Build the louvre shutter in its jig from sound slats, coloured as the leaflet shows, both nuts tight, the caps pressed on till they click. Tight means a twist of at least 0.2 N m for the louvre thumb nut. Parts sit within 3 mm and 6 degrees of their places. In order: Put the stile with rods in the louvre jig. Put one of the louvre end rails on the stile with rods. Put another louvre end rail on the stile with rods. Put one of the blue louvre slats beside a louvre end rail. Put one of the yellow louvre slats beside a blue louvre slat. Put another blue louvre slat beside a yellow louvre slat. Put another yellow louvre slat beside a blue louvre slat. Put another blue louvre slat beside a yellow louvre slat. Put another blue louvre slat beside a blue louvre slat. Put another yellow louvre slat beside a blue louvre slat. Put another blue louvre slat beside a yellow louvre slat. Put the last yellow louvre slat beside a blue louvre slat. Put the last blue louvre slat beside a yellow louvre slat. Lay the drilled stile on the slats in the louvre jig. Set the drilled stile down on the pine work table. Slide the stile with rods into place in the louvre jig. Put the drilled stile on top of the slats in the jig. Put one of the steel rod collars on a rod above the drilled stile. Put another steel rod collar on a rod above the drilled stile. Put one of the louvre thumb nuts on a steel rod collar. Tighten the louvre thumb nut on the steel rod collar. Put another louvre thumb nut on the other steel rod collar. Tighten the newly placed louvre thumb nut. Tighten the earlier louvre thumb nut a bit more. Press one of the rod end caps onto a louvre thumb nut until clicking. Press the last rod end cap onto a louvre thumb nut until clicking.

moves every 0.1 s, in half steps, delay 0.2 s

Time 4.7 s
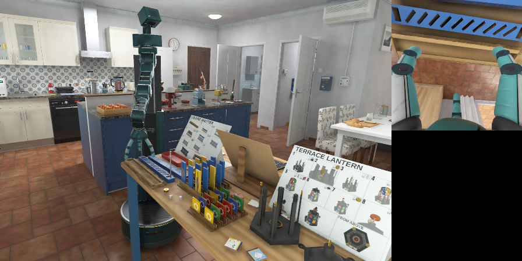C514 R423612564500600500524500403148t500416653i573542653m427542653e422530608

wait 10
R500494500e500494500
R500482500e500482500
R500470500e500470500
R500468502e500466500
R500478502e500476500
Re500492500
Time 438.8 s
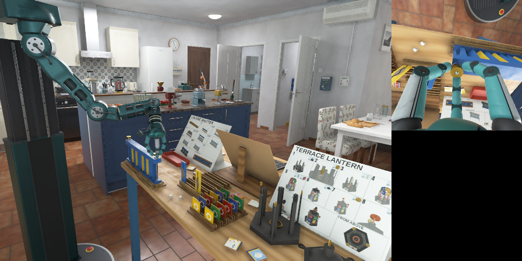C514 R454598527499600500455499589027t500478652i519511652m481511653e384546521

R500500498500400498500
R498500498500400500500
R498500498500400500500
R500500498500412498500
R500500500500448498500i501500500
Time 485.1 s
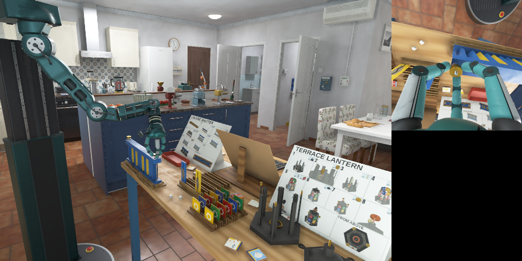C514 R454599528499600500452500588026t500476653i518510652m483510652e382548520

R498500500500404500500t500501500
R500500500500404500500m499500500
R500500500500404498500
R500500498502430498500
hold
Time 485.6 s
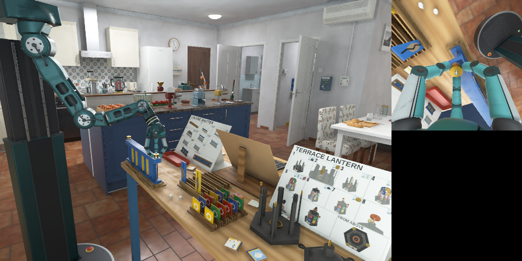C514 R454599528499600500402499519027t500476653i519511652m482510652e374553514

R500500498500494500500
hold
Rt500502500i500500501m501500500
R500502500t500506500i497498501m504498500
hold
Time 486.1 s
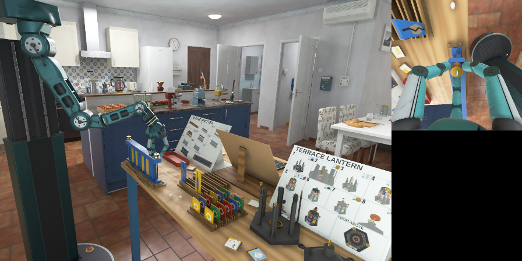C514 R454599527500600500400500497028t500477653i519511652m482511652e373554512

R500502498t500506500i495497500m504498500
Rt500506497i492495496m507496496
R500502500500502500500t500514492i482490489m518490489
Rt500521487i473485481m527485481
R500502500500528500500t500522487i473484481m527484481
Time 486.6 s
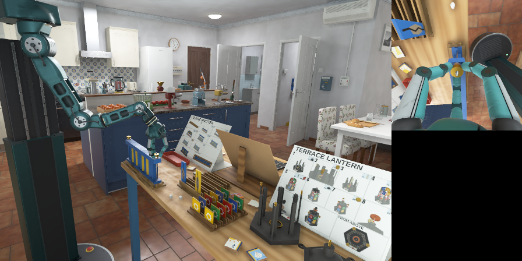C514 R454599527500600500400500497021t500481653i517510653m484509653e373554513

R500500498500566500500t500522488m526485482
R500500498500562500500t500521489
R500500500500532500500t500519490m525486483
hold
hold
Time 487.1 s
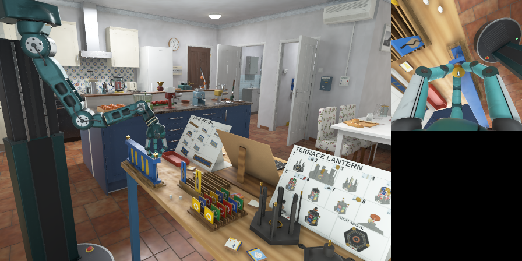C514 R454599527500600500405500531018t500485651i518511653m486508651e374553515

hold
hold
Ri470483481m525487484
R500502502i470483480m525488484
Rt500517491i470483480m525488484
Rm525488484
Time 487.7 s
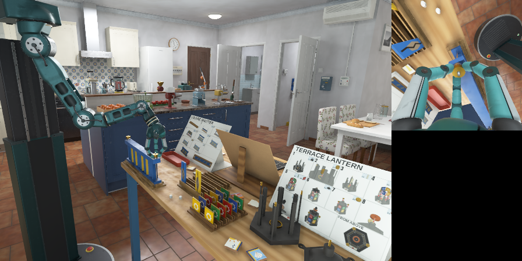C514 R454599527500600500405500531018t500485651i519511653m486508651e375553515

Rm525489484
Rm525489484
R498502500500514500500m525489485
R498502500500550500500i469483480m525489485
R498502502500572500500i469483480m525490485
R500500502500552500500i469483480m525490485
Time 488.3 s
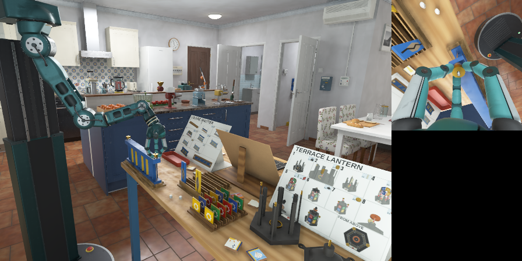C514 R454599527500600500410500544018t500484651i519511653m487508651e376552516

Rt501518490i469483479m525491484
Ri468483479m524491485
Rt501518491i468483479m524491485
Rt501512494i478488488m517494491
Rt500503499i494497498m504499498
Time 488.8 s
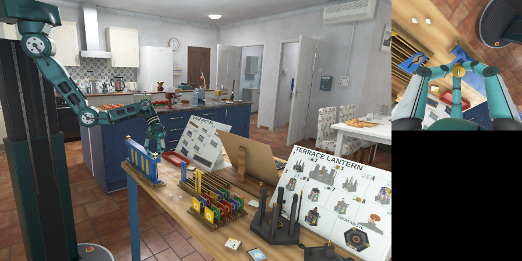C514 R454599527500600500421500562019t500484651i519511653m487507651e378551518

R498502502t500499500i501500500m499500500
Rt500499500m499501500
Rt500498500i500500499m498501500
R498500500t500498499i501500499m498501500
R498496500t500493499i504503499m493504500
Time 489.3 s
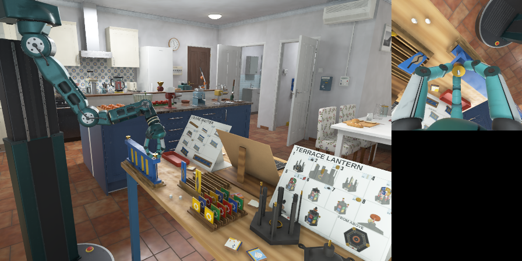C514 R454599527500600500422500563024t500481652i522513654m486508651e378550518

R500488500t500489500i506504499m490506501
R500478500t500488501i504502500
R502462500t500494501i501500500
R500456500t500499501m497502501
R500464500
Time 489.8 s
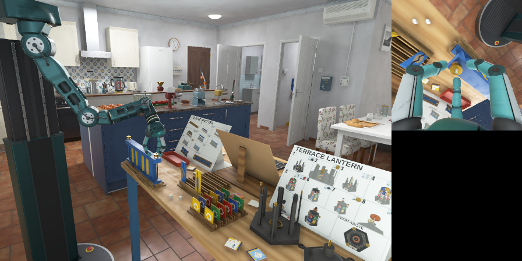C514 R454595527500600500422500563044t500468652i527516653m476514652e379550518

R500476498t500502500
R502484498t500501500
R500488500
hold
R500498500
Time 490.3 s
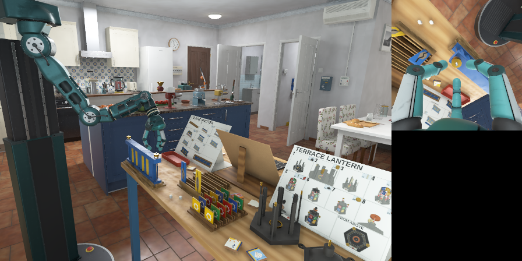C514 R454589527500600500422500563043t500470652i526515653m474515653e380549518

hold
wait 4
R502500500
hold
hold
hold
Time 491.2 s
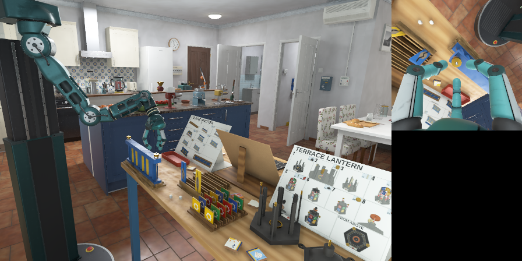C514 R454588527500600500422500563043t500470652i526515653m474515653e380549519

B502500501
B512500507
B527500517
B542501526
B551502532
R511506495 B554502533
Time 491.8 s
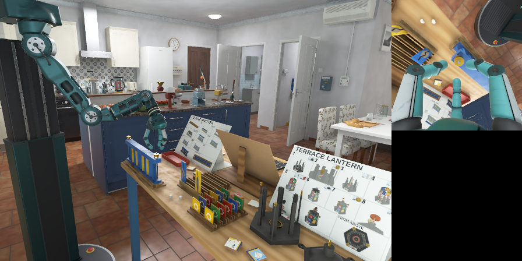C514 R458588528500600500421501561043t500470652i526515653m474515653e388549515

B549501529
B538501522
B522500513
R490494503
hold
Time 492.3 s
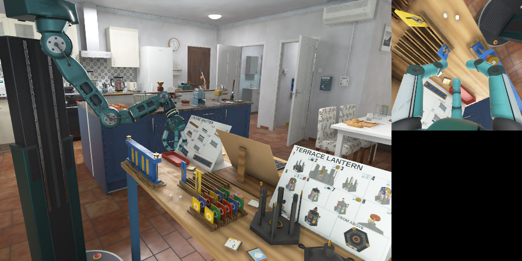C514 R479589528499600500415499552043t500470652i526515653m474515653e407549510

R494496501
hold
hold
hold
hold
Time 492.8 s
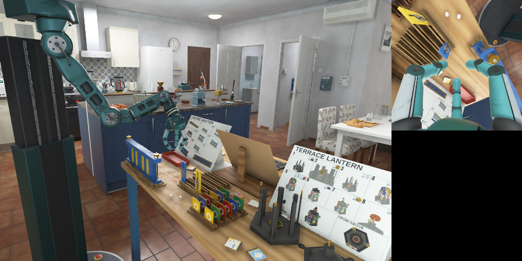C514 R478588528500600500415500552043t500470652i526515653m474515653e407549510

hold
hold
hold
R491500507500494500500t500503500i497499500m503499500
R480502520500488500500t500505500i496497500m504498500
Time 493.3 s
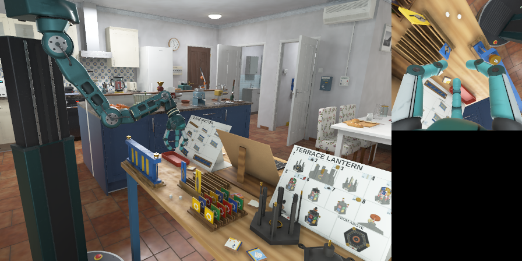C514 R478588528500600500415500552043t500470652i526515653m474515653e407549510

R459502537500478500500t500502499i497498499m503498499
R443502552500468500500t500509497i488493495m512493495
R435500559500462500500t500502499i497498499m503498499
R432500560500462500500t500509497i489494496m510494496
R432502560500462502500t500497502i504503503m495503503
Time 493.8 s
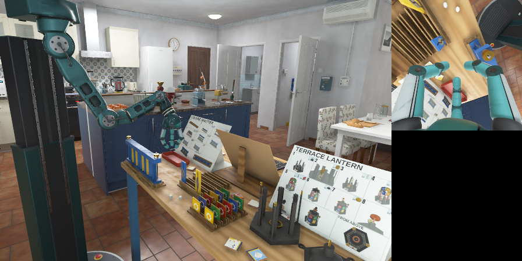C514 R469589537500600500406500535026t500477651i518510650m482510650e398553511

R434502561502462502500
R434502561502460500500
R432502560500460500500
R432502560500462500500
R434502561502462502500
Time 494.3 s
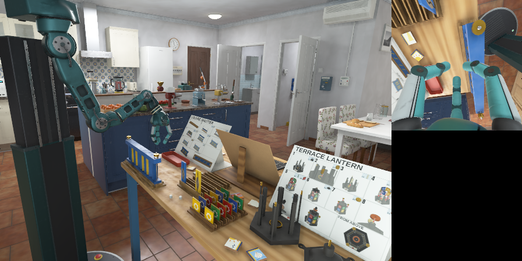C514 R452589553501600500400501500032t500476652i521512653m479512653e388556511

R434502561502462502500
R434502561500462502500
R434502561500462500500
R434500561502460500500
R432502560502462502500
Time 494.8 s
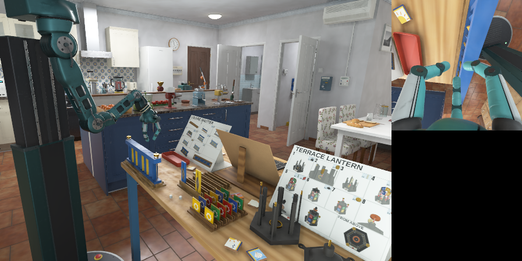C514 R434589569500600499406500466033t500475653i521512653m478512653e383557513

R432502560502462502500
R434502561500462500500
R434500561500462500500
R434500563502462500500
R434500561502462502500
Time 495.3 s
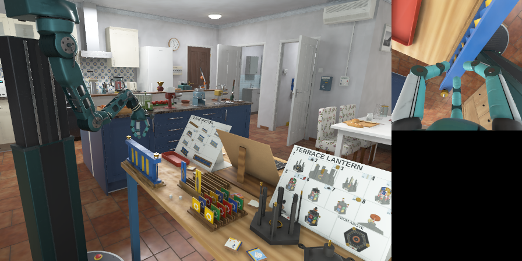C514 R417590585501600499424500435033t500475653i521512653m478512653e379556518

R435502559502462502500
R439500555502464500500
R453500543500472500500
R468500528500482500500
R486502512502492502500
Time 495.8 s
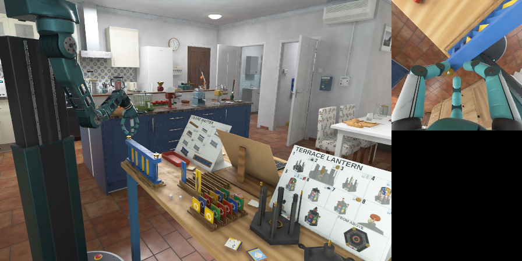C514 R400590600501600500450500414033t500475653i521512653m478512653e376553525

R496500503
hold
R500498498500500500500
R500500498
R500508500
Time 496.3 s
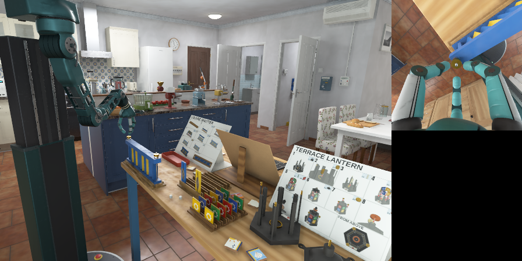C514 R397590603500600500454500411033t500475653i521512653m478512653e376553526

R502518500
R502530500
R500538500
R500532500
R500522500
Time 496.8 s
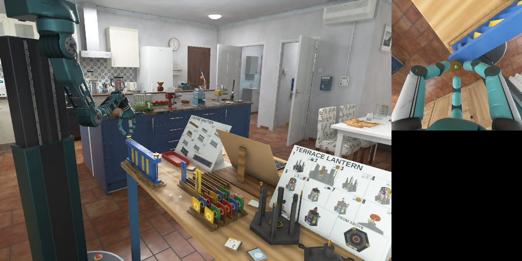C514 R397595603500600500454500411033t500475653i521512653m478512653e375554525

R500510500
hold
R500500500
hold
Rt500503500i497498500m503498500
Rt500505500i495497500m505497500
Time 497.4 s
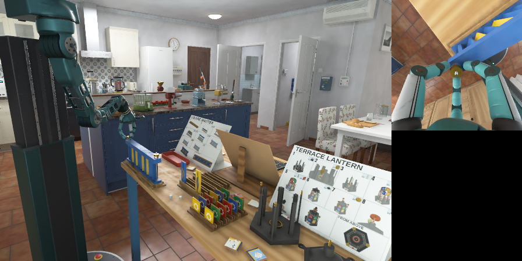C514 R397599603500600500454500411033t500475653i521512653m478512653e375554524

Rt500505500
R498500500t500505500i495497500m505497500
R498500500500502500500t500500499i499499500m505497500
Rt500505498i494496497m506497497
R500502500500508500500t500513494i483490490m515491491
R500502500500536500500t500518492i479487487m520489487
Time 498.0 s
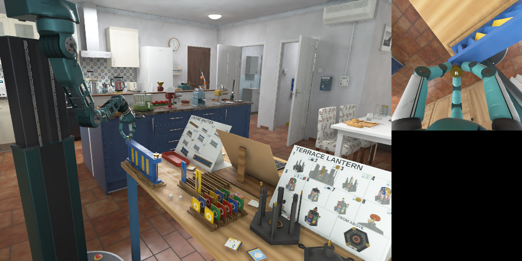C514 R397599603500600500454500411023t500479653i517510653m484509654e375554524

R500500500500562500500
R500498502500550500500
R500498502500522498500t500519491i479487487m521488487
Rt500521489i476486484m523486484
Rt500523488i474484482m525485483
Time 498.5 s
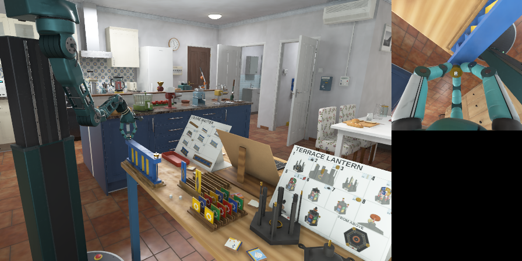C514 R397599603500600500428500431020t500481652i515509652m485509652e374553527

R500498500500506500500i474484482
R500498500500536502500i474484482
R500498500500564502500i474484482
R502498500500552500500
hold
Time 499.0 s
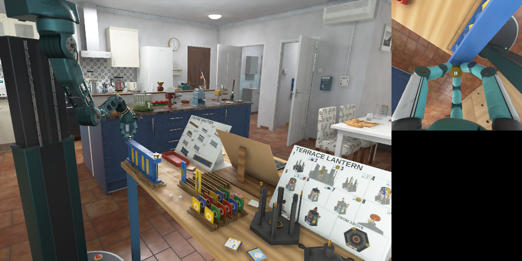C514 R397599603500600500417500444019t500481652i515509652m485509652e373552529

R500498500
Ri475484482m525485482
R500498500500506500500i475484482m525485482
R500500500500536500500t500523487i475484482m525485482
R500498500500564500500i475484482m525485482
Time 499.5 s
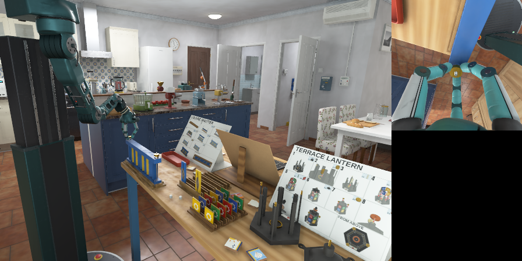C514 R397599603500600500409500458019t500481652i515509652m485508652e373551531

R500498500500552500500t500523488i475484483m524484483
Ri475484483m525484483
Ri475484483m524484483
R500498498i475483483m524484483
Ri475483483m524484483
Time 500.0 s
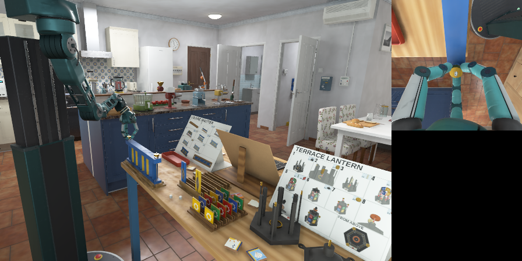C514 R397599603500600500401500489019t500481652i515509652m485508652e373548536

Ri475483483m524484483
Ri475483482m524484483
Ri475483482m524484483
Ri475483482m524484483
Ri475483483m524484483
Ri476483483m524484483
Ri476483482m524484483
R500498498500522500500i476483482m524484483
R500498498500556500500i476483483m524484483
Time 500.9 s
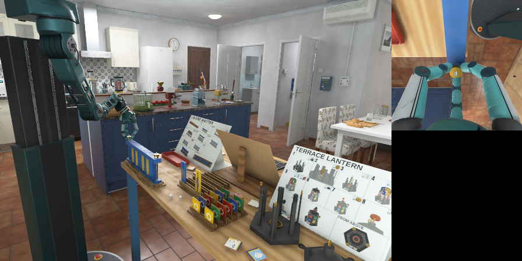C514 R397599603500600500401500489019t500481652i515509652m485509652e373548536

R502498500500562500500i476483483m524483483
R502496500500536500500i476483483m524483483
Ri476483483m524483483
Ri476482483m524483483
Ri476482483m524483483
